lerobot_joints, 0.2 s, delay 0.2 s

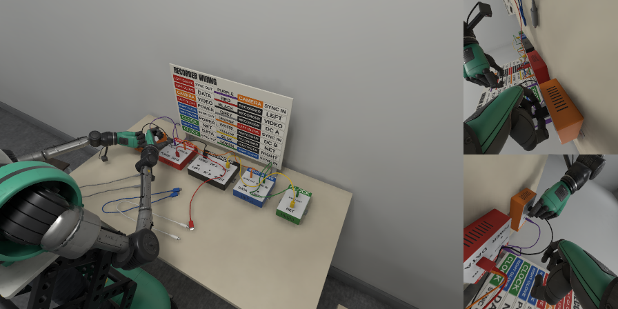R joints 21 20 -41 96 -12 -17 -44, 593 -22 158, 98 -13 -17, 13 99 1, 15, tips 17 26 106, 17 69 108, 6 44 74, -10 40 66, -21 39 59. L joints 18 28 -29 81 95 -21 -143, 605 147 62, 93 0 -36, 0 100 -1, 7, tips 16 -31 107, 19 -62 108, 7 -45 62, -10 -43 56, -22 -41 51. Torso joints 318. Base. Camera -28 -717 917, 61 36 -70, 50 -86 -1
{"right_j1.pos": 21.3, "right_j2.pos": 20.5, "right_j3.pos": -41.4, "right_j4.pos": 95.6, "right_j5.pos": -12.0, "right_j6.pos": -17.3, "right_j7.pos": -44.3, "right_grip.pos": 16, "right_thumb_x.pos": 16.8, "right_thumb_y.pos": 26.0, "right_thumb_z.pos": 106.5, "right_index_x.pos": 17.2, "right_index_y.pos": 68.5, "right_index_z.pos": 107.8, "right_middle_x.pos": 6.4, "right_middle_y.pos": 43.7, "right_middle_z.pos": 73.8, "right_ring_x.pos": -9.7, "right_ring_y.pos": 40.5, "right_ring_z.pos": 65.8, "right_little_x.pos": -21.5, "right_little_y.pos": 39.1, "right_little_z.pos": 59.3, "left_j1.pos": 18.4, "left_j2.pos": 28.4, "left_j3.pos": -28.5, "left_j4.pos": 80.5, "left_j5.pos": 95.1, "left_j6.pos": -20.7, "left_j7.pos": -143.1, "left_grip.pos": 8, "left_thumb_x.pos": 16.0, "left_thumb_y.pos": -31.0, "left_thumb_z.pos": 106.6, "left_index_x.pos": 18.5, "left_index_y.pos": -61.6, "left_index_z.pos": 108.4, "left_middle_x.pos": 6.6, "left_middle_y.pos": -45.1, "left_middle_z.pos": 62.4, "left_ring_x.pos": -10.2, "left_ring_y.pos": -42.8, "left_ring_z.pos": 55.9, "left_little_x.pos": -21.6, "left_little_y.pos": -41.3, "left_little_z.pos": 51.1, "t1.pos": 317.9, "forward.pos": 0.0, "left.pos": 0.0, "turn_left.pos": 0.0}

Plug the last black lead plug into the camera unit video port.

{"right_j1.pos": 21.5, "right_j2.pos": 20.7, "right_j3.pos": -41.5, "right_j4.pos": 95.6, "right_j5.pos": -11.8, "right_j6.pos": -17.3, "right_j7.pos": -44.3, "right_grip.pos": 16, "right_thumb_x.pos": 16.9, "right_thumb_y.pos": 25.4, "right_thumb_z.pos": 107.1, "right_index_x.pos": 17.2, "right_index_y.pos": 68.2, "right_index_z.pos": 108.2, "right_middle_x.pos": 6.4, "right_middle_y.pos": 43.8, "right_middle_z.pos": 73.7, "right_ring_x.pos": -9.8, "right_ring_y.pos": 40.5, "right_ring_z.pos": 65.9, "right_little_x.pos": -21.0, "right_little_y.pos": 39.0, "right_little_z.pos": 59.3, "left_j1.pos": 12.7, "left_j2.pos": 31.4, "left_j3.pos": -26.4, "left_j4.pos": 95.0, "left_j5.pos": 59.9, "left_j6.pos": -19.9, "left_j7.pos": -104.4, "left_grip.pos": 16, "left_thumb_x.pos": 15.2, "left_thumb_y.pos": -24.4, "left_thumb_z.pos": 107.6, "left_index_x.pos": 17.1, "left_index_y.pos": -68.8, "left_index_z.pos": 107.6, "left_middle_x.pos": 6.6, "left_middle_y.pos": -44.6, "left_middle_z.pos": 65.4, "left_ring_x.pos": -10.2, "left_ring_y.pos": -41.8, "left_ring_z.pos": 57.9, "left_little_x.pos": -20.9, "left_little_y.pos": -40.3, "left_little_z.pos": 52.7, "t1.pos": 317.5, "forward.pos": 0.0, "left.pos": -0.1, "turn_left.pos": 0.0}
